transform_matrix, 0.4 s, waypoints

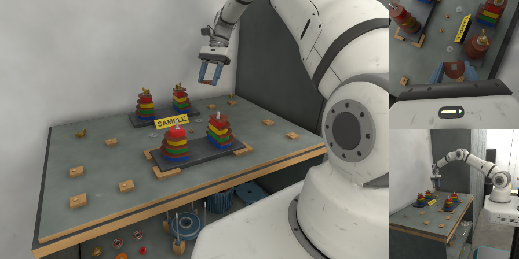R 677 -144 138, -21 45 -87, 91 41 0, 49. Base. Camera -33 296 372, 78 -42 -46, -48 -88 -1
matrix: -0.354 0.911 -0.209 0.677 0.791 0.412 0.453 -0.144 0.499 -0.005 -0.866 0.138; gripper: 0.049
base: 0.000 0.000 0.000

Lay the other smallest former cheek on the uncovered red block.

matrix: -0.784 0.422 -0.455 0.621 0.366 0.907 0.210 -0.082 0.501 -0.002 -0.865 0.176; gripper: 0.039
